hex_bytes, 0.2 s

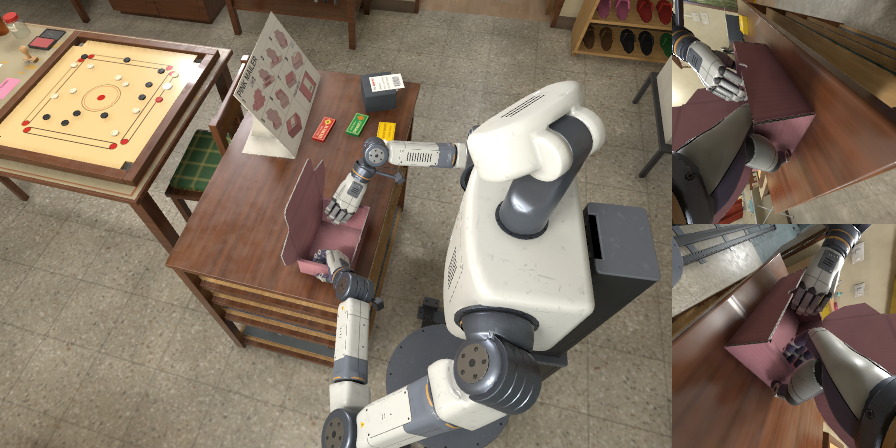R -57 1106 744, -44 89 14, -30 0 -95, 33, tips 15 22 123, 21 68 124, 4 73 124, -13 73 121, -27 75 109. L -112 1125 553, -68 72 13, -27 -7 -96, 5, tips 9 -37 124, 21 -56 124, 4 -57 124, -12 -56 121, -27 -62 109. Base. Camera 1965, -5 84 54, 100 7 0

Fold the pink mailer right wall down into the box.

8217DD8448028517F2EDE8098327EA7FA7DA7F88007D67F48007E98027FF7DF800800800800800800800FFF800800800800800800800800800800800800800800800800800800
